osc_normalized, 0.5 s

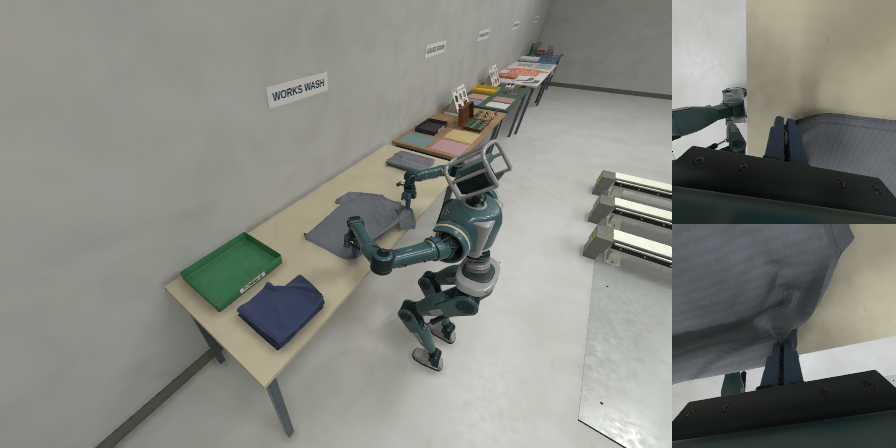R 425 -233 72, -8 0 -100, 0 -100 0, 4. L 436 330 81, -6 1 -100, 99 -11 -6, 4. Base. Camera -132 1189 1110, 49 -61 -62, -79 -62 -2

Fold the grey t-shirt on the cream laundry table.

[0.272, 0.010, -0.002, -0.004, 0.130, 0.000, 0.95, 0.253, 0.049, -0.004, 0.006, 0.277, 0.122, 0.90, 0.000, 0.000, 0.000]
